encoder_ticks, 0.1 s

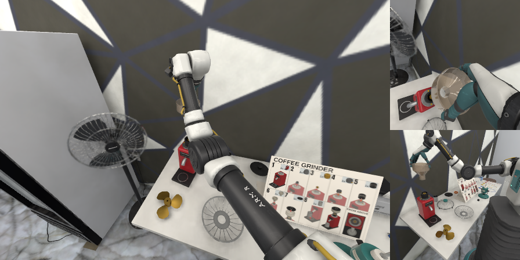R joints 78 -10 61 -5 -101 2, 671 -132 467, 0 0 -100, 100 9 0, 96, tips 15 -17 120, 21 111 120, 4 109 124, -12 104 122, -28 102 103. Torso joints 404. Base. Camera 84 -24 726, 80 -20 -57, -24 -97 0
2937,1933,2740,1994,894,2068,96,15,-17,120,21,111,120,4,109,124,-12,104,122,-28,102,103,404,0,0,2048

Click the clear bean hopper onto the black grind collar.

2943,1933,2742,1994,890,2068,96,13,-9,122,21,100,124,4,100,126,-12,102,123,-28,104,102,385,0,0,2048
